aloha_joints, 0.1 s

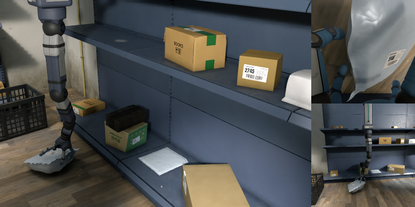R joints -39 -10 45 -24 -35 -25, -5 141 130, -25 23 -94, 23 96 17, 150, tips 0 -54 146, 114 0 129, 0 113 130, -59 -1 147. Torso joints 12. Base. Camera -548 -1646 1217, 53 76 -38, 82 -58 1
[-0.677, -0.169, 0.777, -0.420, -0.617, -0.438, 1.00, 0.000, -0.054, 0.146, 0.114, 0.000, 0.129, 0.000, 0.113, 0.130, -0.059, -0.001, 0.147, 0.012, 0.000, 0.000, 0.000]

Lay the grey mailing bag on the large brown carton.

[-0.707, -0.170, 0.790, -0.423, -0.617, -0.406, 1.00, 0.000, -0.053, 0.145, 0.114, 0.000, 0.129, 0.000, 0.114, 0.128, -0.059, 0.000, 0.147, 0.012, 0.000, 0.000, 0.000]
